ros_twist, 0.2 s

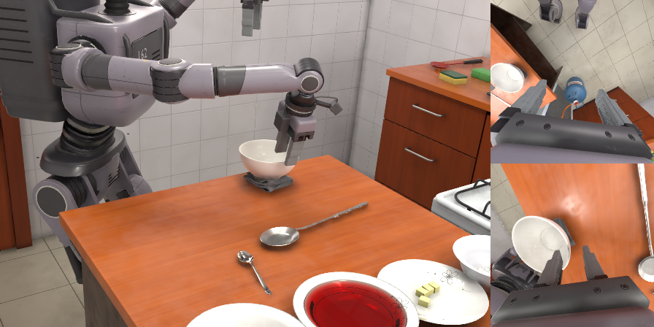R 578 -242 113, -18 19 -96, 61 -75 -26, 40. L 404 120 322, 0 0 -100, 0 100 0, 94. Camera 747 -1525 650, -19 90 -40, 97 22 5

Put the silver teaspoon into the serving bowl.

right_twist: {linear: {x: 0.013, y: -0.221, z: 0.030}, angular: {x: -0.36, y: -0.05, z: -0.91}}
right_gripper: {position: 0.040}
left_twist: {linear: {x: 0.000, y: 0.000, z: 0.000}, angular: {x: 0.00, y: 0.00, z: 0.00}}
left_gripper: {position: 0.094}
